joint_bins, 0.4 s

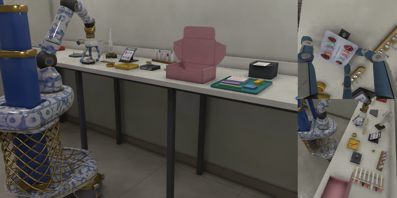R joints 40 25 42 98 -18 64 31, 507 -58 822, 0 0 -100, 92 -40 0, 91, tips 0 -96 140, 28 16 147, -28 16 146. Torso joints 332. Base. Camera -1297 -922 1153, 92 24 -30, 24 -97 -1

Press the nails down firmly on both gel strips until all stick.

128 128 128 129 128 127 128 161 128 128 128 128 128 128 129 129 129 128 128 128 128
